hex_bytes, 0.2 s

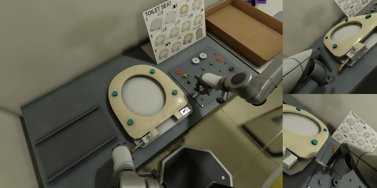R 274 655 348, 0 100 2, -56 -2 83, 0, tips 17 40 134, 19 60 136, 7 49 68, -11 47 61. L -85 656 42, 0 100 0, 44 0 -90, 5, tips 16 -35 135, 17 -65 135, 7 -47 80, -11 -43 71. Base. Camera 711, -4 89 46, 100 4 0

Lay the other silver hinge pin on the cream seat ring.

8F56D089A80B7EC803FF2800800800800800800800800800800800800800800800800800800F42800800800800800800800800800800800800800800800
